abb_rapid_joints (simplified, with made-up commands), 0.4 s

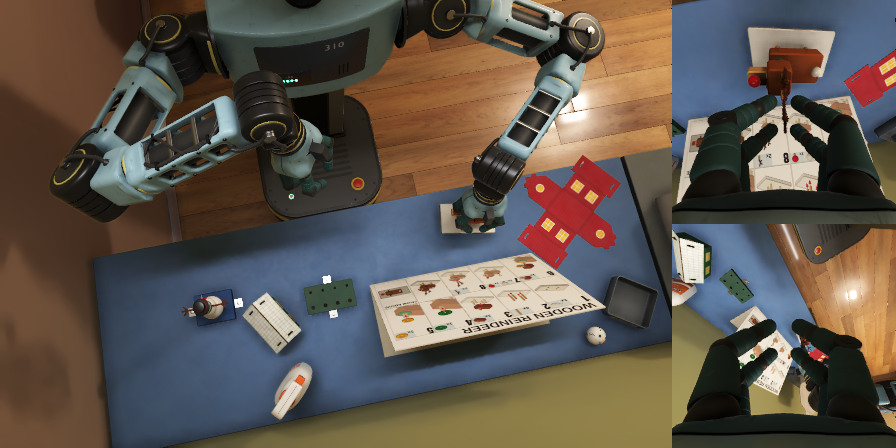R joints 103 33 -61 120 111 -101 -56, 328 -37 1117, 12 23 -97, -87 50 1, 15, tips 18 -15 131, 19 16 131, -19 16 131, -19 -15 131. L joints 38 71 -42 127 -116 89 129, 430 291 870, 23 4 -97, 14 99 8, 13, tips 18 14 131, 19 -15 131, -19 -15 131, -19 15 131. Torso joints 642. Base. Camera 557 -49 1869, -18 4 -98, 19 98 0
T_ROB_R: MoveAbsJ [102.6,32.5,-61.5,120.3,110.5,-101.0,-55.7], v10, fine, tool0;
T_ROB_R: g_MoveTo 15.1;
T_ROB_R: Set_thumb [18.4,-15.4,130.9];
T_ROB_R: Set_index [18.6,15.8,130.7];
T_ROB_R: Set_middle [-18.6,15.5,131.2];
T_ROB_R: Set_ring [-18.6,-15.4,131.0];
T_ROB_L: MoveAbsJ [37.8,70.5,-42.3,126.5,-115.8,89.4,129.2], v10, fine, tool0;
T_ROB_L: g_MoveTo 13.1;
T_ROB_L: Set_thumb [18.4,14.5,130.8];
T_ROB_L: Set_index [18.6,-14.8,131.0];
T_ROB_L: Set_middle [-18.6,-14.8,131.0];
T_ROB_L: Set_ring [-18.6,14.9,130.8];
Set_torso [641.7];
Set_base [0.0,0.0,0.0];

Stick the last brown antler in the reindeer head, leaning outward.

T_ROB_R: Set_thumb [18.3,-15.1,130.9];
T_ROB_R: Set_index [18.6,15.4,130.9];
T_ROB_R: Set_middle [-18.6,14.9,130.7];
T_ROB_R: Set_ring [-18.6,-15.0,131.0];
T_ROB_L: MoveAbsJ [35.9,73.4,-40.3,125.6,-111.0,83.9,126.0], v30, fine, tool0;
T_ROB_L: g_MoveTo 13.7;
T_ROB_L: Set_thumb [18.4,14.7,130.9];
T_ROB_L: Set_index [18.6,-15.3,130.8];
T_ROB_L: Set_middle [-18.6,-14.8,130.7];
T_ROB_L: Set_ring [-18.6,15.2,130.5];
